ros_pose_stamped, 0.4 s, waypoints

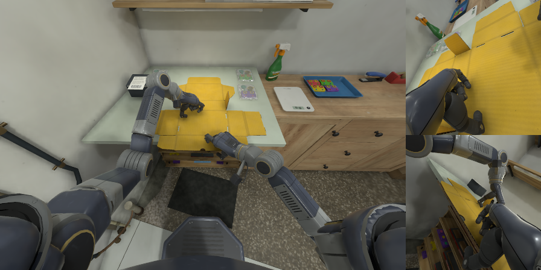R 423 -30 -8, 34 37 -86, 58 64 50, 34, tips 15 13 110, 15 81 110, 6 44 75, -10 40 66, -21 39 60. L 607 64 2, 1 0 -100, -47 88 -1, 33, tips 16 -14 109, 15 -81 110, 6 -43 74, -10 -40 66, -21 -39 60. Base. Camera 104 2 507, 60 1 -80, 2 -100 0
right_pose: {position: {x: 0.4227, y: -0.0301, z: -0.0081}, orientation: {x: 0.344, y: 0.902, z: 0.243, w: 0.093}}
right_gripper: {position: 0.0340}
right_thumb: {thumb_x: 0.0153, thumb_y: 0.0132, thumb_z: 0.1098}
right_index: {index_x: 0.0151, index_y: 0.0808, index_z: 0.1105}
right_middle: {middle_x: 0.0061, middle_y: 0.0436, middle_z: 0.0747}
right_ring: {ring_x: -0.0097, ring_y: 0.0398, ring_z: 0.0663}
right_little: {little_x: -0.0211, little_y: 0.0391, little_z: 0.0600}
left_pose: {position: {x: 0.6071, y: 0.0644, z: 0.0024}, orientation: {x: -0.242, y: 0.970, z: -0.003, w: 0.004}}
left_gripper: {position: 0.0334}
left_thumb: {thumb_x: 0.0158, thumb_y: -0.0138, thumb_z: 0.1094}
left_index: {index_x: 0.0151, index_y: -0.0808, index_z: 0.1103}
left_middle: {middle_x: 0.0061, middle_y: -0.0434, middle_z: 0.0742}
left_ring: {ring_x: -0.0100, ring_y: -0.0400, ring_z: 0.0664}
left_little: {little_x: -0.0213, little_y: -0.0393, little_z: 0.0597}
base: {forward: 0.0000, left: 0.0000, turn_left: 0.000}

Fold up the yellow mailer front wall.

right_pose: {position: {x: 0.4381, y: -0.0292, z: -0.0096}, orientation: {x: 0.343, y: 0.903, z: 0.243, w: 0.090}}
right_gripper: {position: 0.0341}
right_thumb: {thumb_x: 0.0154, thumb_y: 0.0131, thumb_z: 0.1098}
right_index: {index_x: 0.0149, index_y: 0.0806, index_z: 0.1112}
right_middle: {middle_x: 0.0065, middle_y: 0.0433, middle_z: 0.0743}
right_ring: {ring_x: -0.0098, ring_y: 0.0397, ring_z: 0.0662}
right_little: {little_x: -0.0209, little_y: 0.0391, little_z: 0.0601}
left_pose: {position: {x: 0.6059, y: 0.0635, z: -0.0100}, orientation: {x: -0.243, y: 0.970, z: -0.001, w: -0.002}}
left_thumb: {thumb_x: 0.0198, thumb_y: -0.0148, thumb_z: 0.1114}
left_index: {index_x: 0.0145, index_y: -0.0816, index_z: 0.1116}
left_middle: {middle_x: 0.0063, middle_y: -0.0433, middle_z: 0.0746}
left_ring: {ring_x: -0.0102, ring_y: -0.0400, ring_z: 0.0669}
left_little: {little_x: -0.0210, little_y: -0.0394, little_z: 0.0597}
base: {forward: 0.0000, left: 0.0001, turn_left: 0.000}
